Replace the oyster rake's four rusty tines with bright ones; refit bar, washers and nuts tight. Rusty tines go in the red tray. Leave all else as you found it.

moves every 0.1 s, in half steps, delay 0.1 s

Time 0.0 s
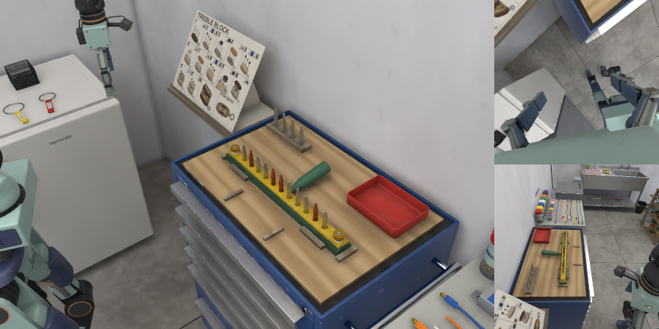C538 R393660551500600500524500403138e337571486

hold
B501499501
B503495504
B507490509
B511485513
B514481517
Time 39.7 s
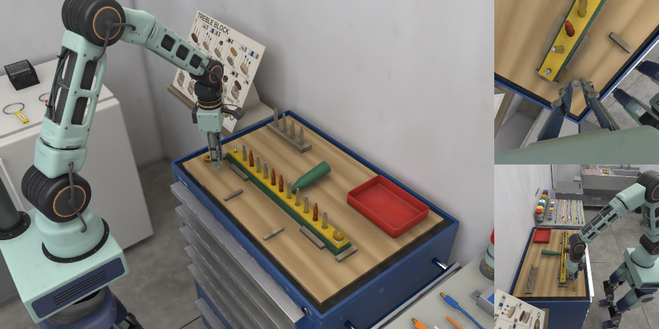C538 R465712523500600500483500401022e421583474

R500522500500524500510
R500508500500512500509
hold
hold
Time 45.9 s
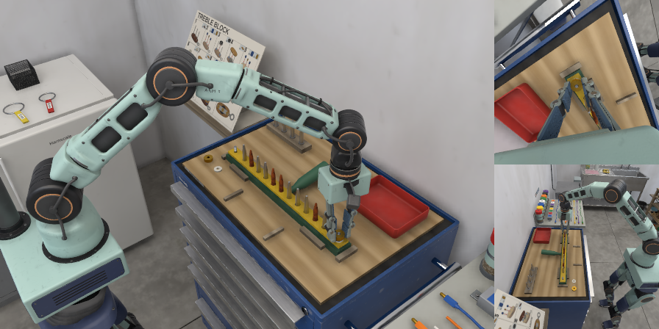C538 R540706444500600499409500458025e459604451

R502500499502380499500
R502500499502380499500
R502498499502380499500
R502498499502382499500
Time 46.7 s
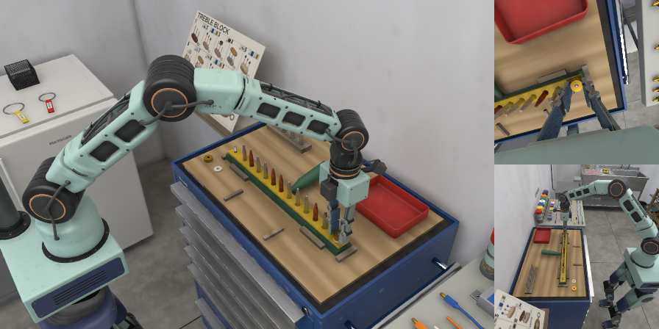C538 R540706444500600500569500428025e459603436

R502498499502380499500
R500498500502382499500
R500498500500382500500
R500498500500380500500e502510463
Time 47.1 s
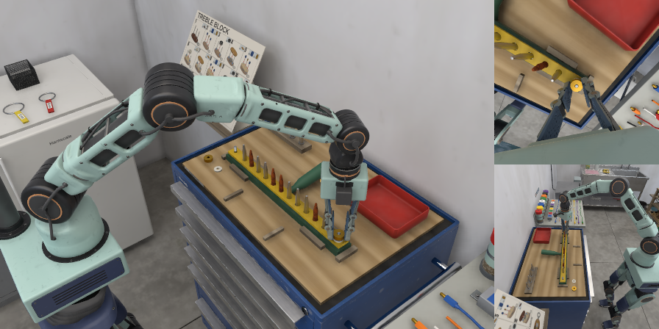C538 R540706444500600500600500498025e459603431

R500498500500380500500
R500498500500380500500
R500500500500380500500
R500500500500388500500
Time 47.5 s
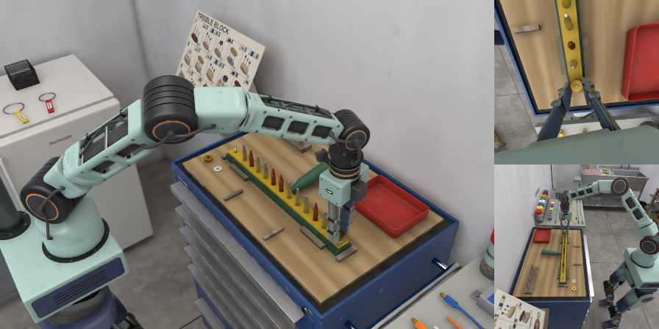C538 R539707444500600499564501577025e460606425

R500498500500430500500
R500500500502476499500
hold
R500500500500500500500
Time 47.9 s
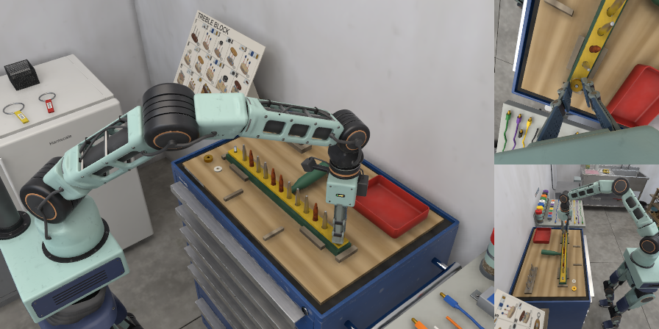C538 R539707445500600500527500596025e460607421

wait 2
R500500500500500500510
R500500500500500500509
hold
R500500500
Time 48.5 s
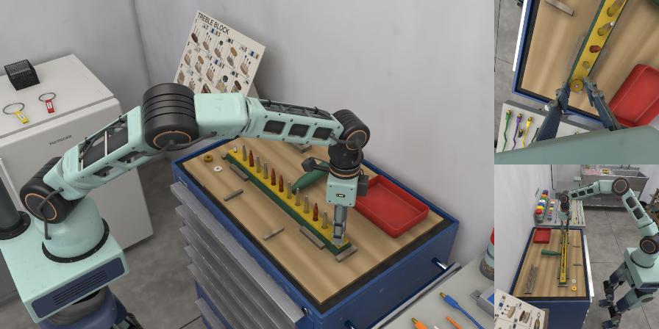C538 R539707444500600500527500596034e460607421

R500500500500508500500
R500500500500550500500
R500500500500594500500
R500498500502616499500
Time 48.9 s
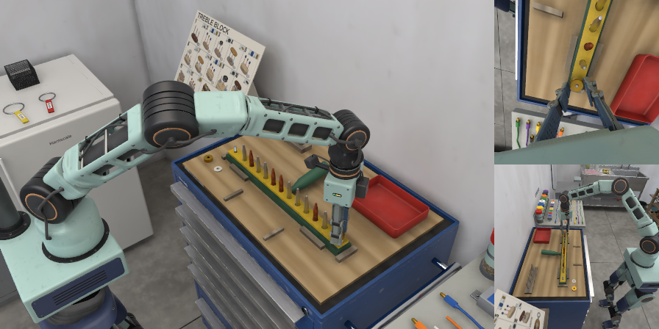C538 R539707444500600500550500587034e460607422

R500498500502620499500
R500500500501620502500
R500500500501620502500
R500500500500620500500
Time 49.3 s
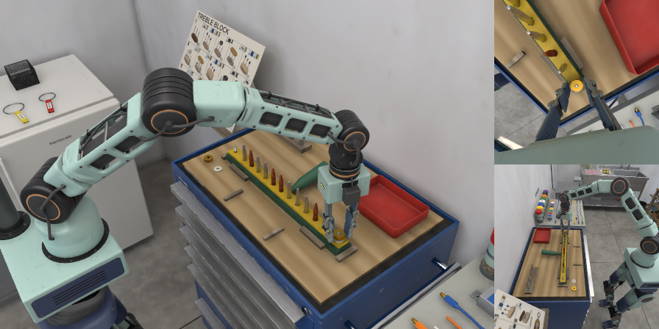C538 R540706444500600500599500515034e459604428

R500500500500620500500
R501500502501618502500
R500500500501618502500
R500500500500620500500
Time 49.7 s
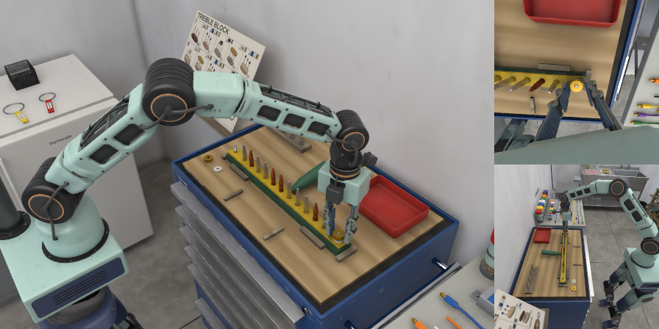C538 R540706444500600500566500425034e459603436

R500500500498618501500e498498523
R500500500501620502500
R500500500501620502500
R500500500500620500500
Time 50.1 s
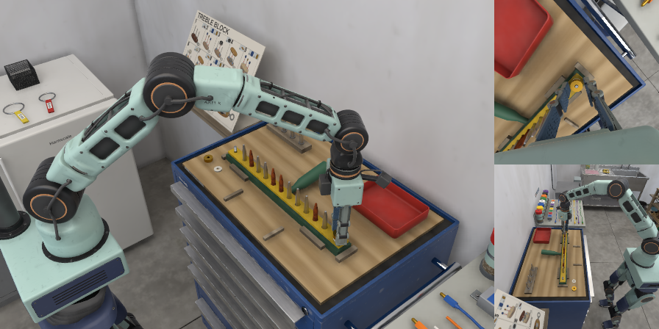C538 R540706444500600500483500402034e459602442

R498500501500620500500
R500500500500620500500
R500500500501620502500
R501500502501618502500
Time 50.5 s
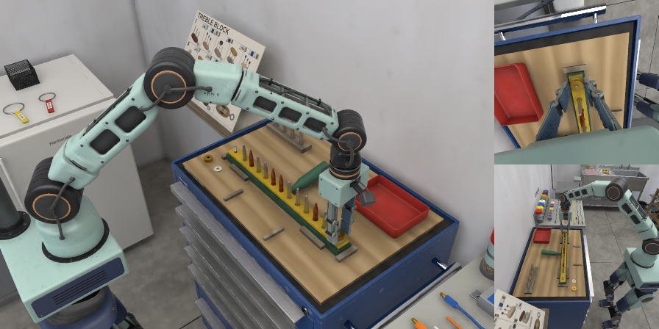C538 R540706444500600500418501443034e458602447

R500500500498620501500
R500500500498618501500
R500502500500620500500
R500502500500620500500
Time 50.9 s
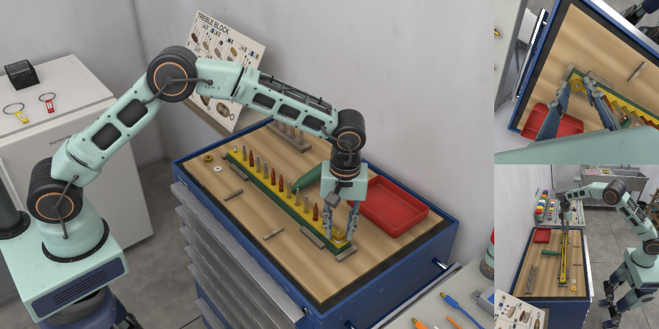C538 R540706444500600500408500539034e458604455

R500500500501612502466
R500500500501570502500
R500500500498526501500
hold
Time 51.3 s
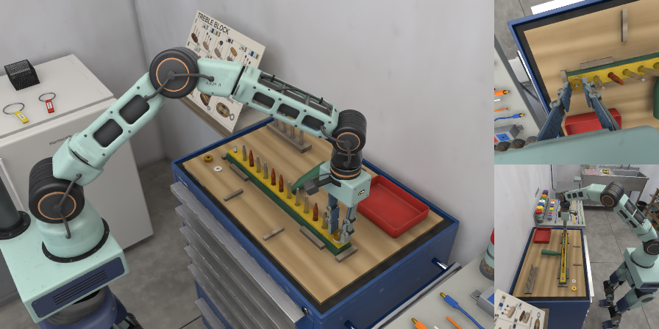C538 R540706444500600501441500580026e459606459

hold
hold
R499500498500490500500
R499500498500450500500
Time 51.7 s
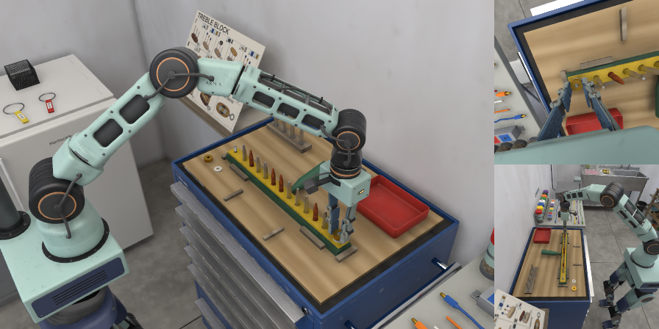C538 R540706444500600500439500579025e459606459

R499500498502406499500
R500500500502384499500
R500500500502382499500
R500500500502380499500
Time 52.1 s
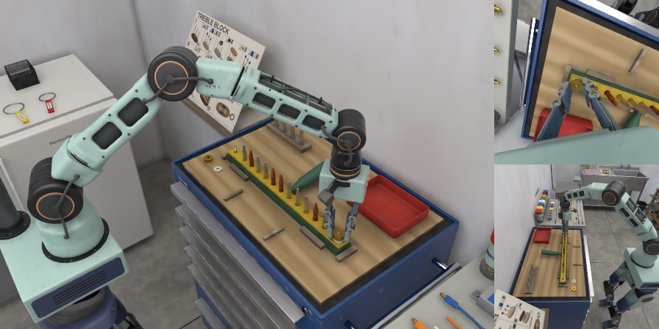C538 R540706444500600500403500524025e459604455

R500500500502380499500
R502500499502380499500
R502500499502380499500
R502500499502380499500
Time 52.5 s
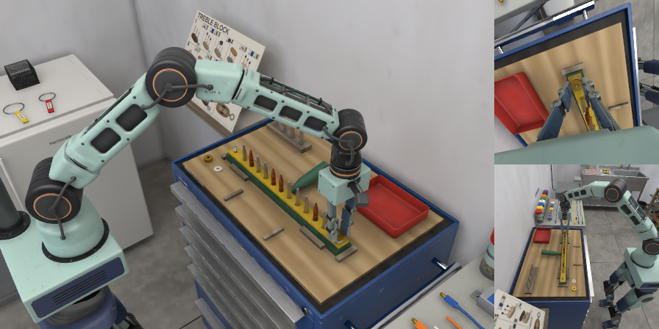C538 R540706444500600500428499430025e459603447

R502500499502382499500
R502500499502380499500
R502500499502380499500e498498461
R502500499502382499500
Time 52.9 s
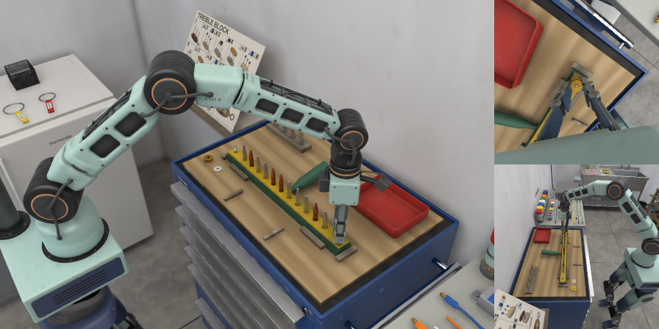C538 R540706444499600499509499400025e459602441

R502500499502382499500
R502500499502380499500
R502500499502380499500
R502500499502380499500
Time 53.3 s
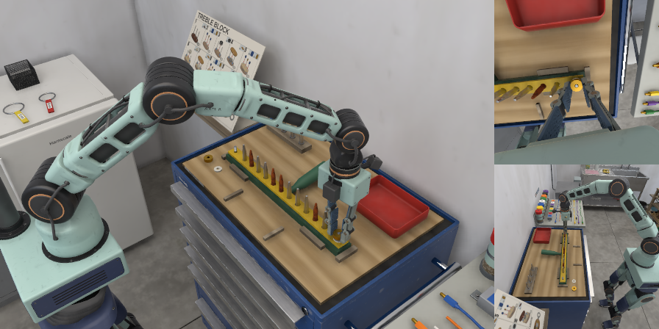C538 R540706444500600499577500436025e459603436

R502500499500380500500
R500500500500380500500
R500500500500380500500
R500500500500380500500
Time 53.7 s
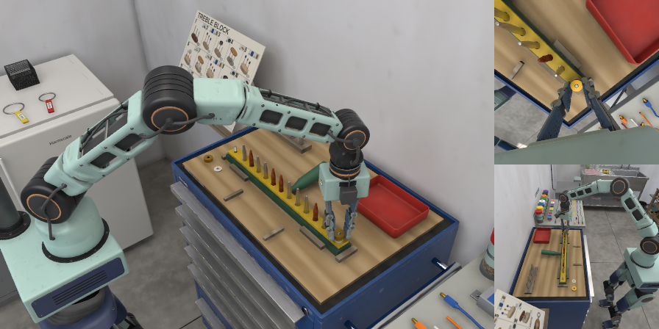C538 R540706444500600500595501531025e459604428

R500500500500382500500
R500500500500380500500
R500500500500390500500e501514466
R500500500500430500500
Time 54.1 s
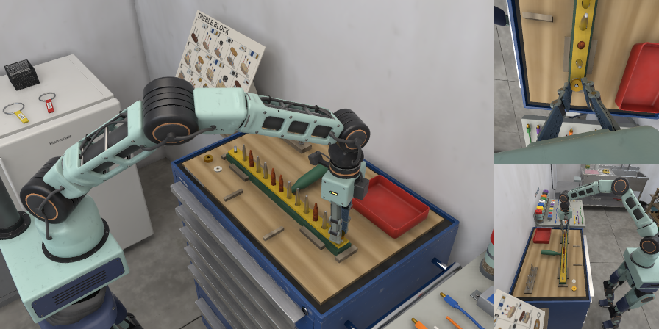C538 R539706444500600500538501593025e460607422

hold
R500500500500496500500
hold
R500500500500500500510
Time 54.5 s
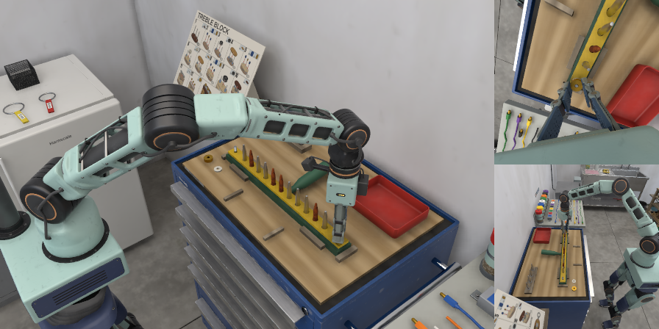C538 R539706445500600500527500596025e460607421

R500500500500500500509
hold
hold
R500500500500508500500
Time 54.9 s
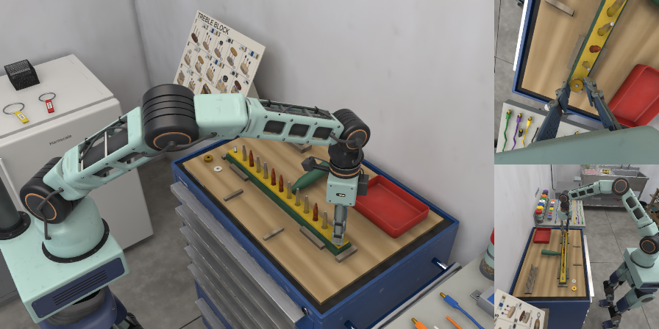C538 R540706444500600500527500596034e460607421

R500500500500550500500
R500500500502594499500
R500500500502616499500
R500498500500618500500
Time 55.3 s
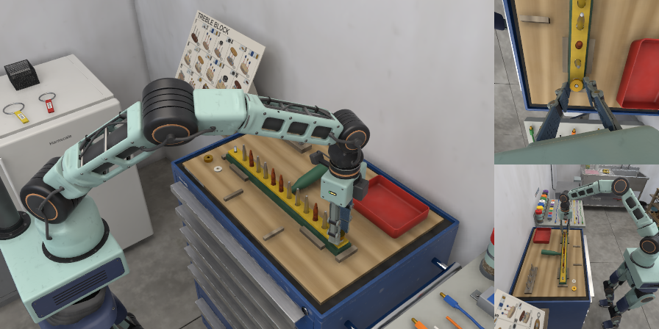C538 R540706444500600500568500574034e460606423

R500500500501618502500
R501500502501620502500
R500500500500622500500
R500500500500620500500
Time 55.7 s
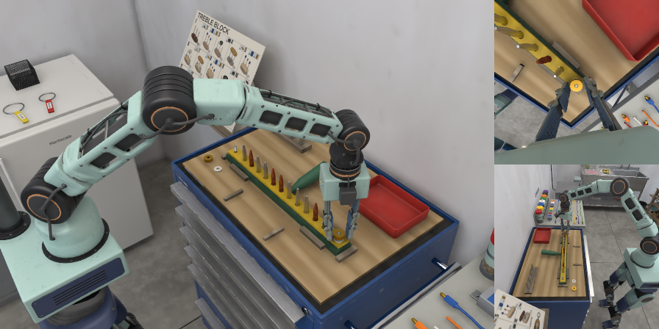C538 R540706444500600500598500481034e459603431

R498500501500618500500
R500500500501618502500
R500500500501618502500
R500500500500620500500
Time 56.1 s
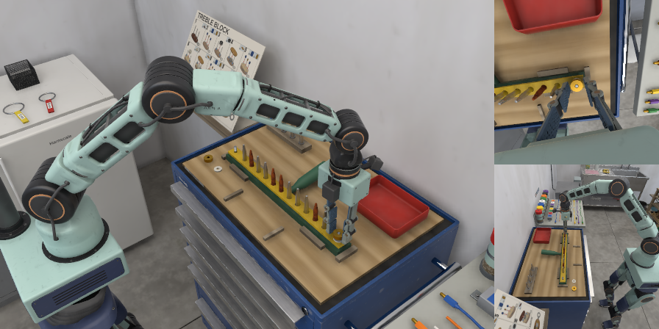C538 R540706444500600500557500418034e459602436

R500498500500620500500
R500500500501620502500
R500502500501618502500
R500502500499618503500
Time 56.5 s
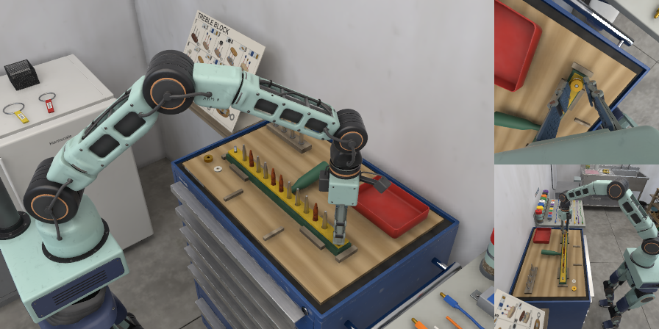C538 R540706444500600501471501404034e458602443

R500500500498620501500
R500500500500622500500
R500500500500620500500
R500500500500620500500
